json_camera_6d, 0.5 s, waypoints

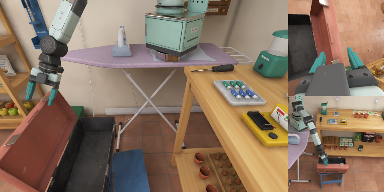R -431 14 612, -34 93 13, -92 -30 -26, 70. Camera 1224, 0 -81 -59
{"arm": {"position": [-0.431, 0.014, 0.612], "rotation": [0.198, 0.210, -0.958, -0.918, -0.303, -0.256], "gripper": 0.070}}

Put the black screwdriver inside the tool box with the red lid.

{"arm": {"position": [-0.256, -0.072, 0.603], "rotation": [-0.137, 0.239, -0.961, -0.924, -0.380, 0.037], "gripper": 0.070}}
